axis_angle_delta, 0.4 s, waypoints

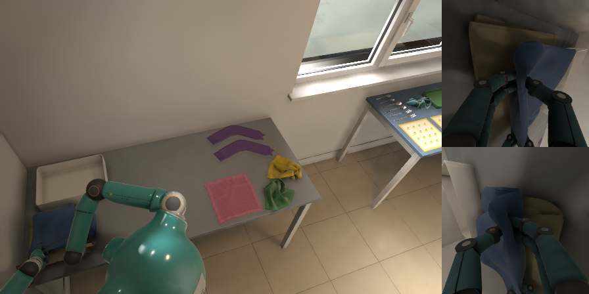R 427 -12 67, 48 -47 -74, -54 51 -67, 4, tips 0 -23 144, 12 -3 145, -12 -2 145. L 537 119 63, 48 -45 -76, 55 -52 66, 2, tips 0 19 144, 12 -1 145, -12 0 146. Base. Camera -385 295 1567, 25 -60 -76, -89 -46 7

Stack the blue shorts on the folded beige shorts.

right position: -0.3 0.2 -0.7; rotation: -0.98 -0.18 -0.04 0.7; gripper: 0.0; thumb: 0.0 2.7 -1.2; index: 0.0 -1.9 -1.2; middle: 0.0 -1.8 -1.1
left position: -0.3 0.3 -0.7; rotation: -0.67 -0.74 0.00 0.7; gripper: 0.0; thumb: 0.0 -2.8 -1.4; index: 0.0 2.0 -1.2; middle: 0.0 2.2 -1.4
base: 0.0 0.0 0.0
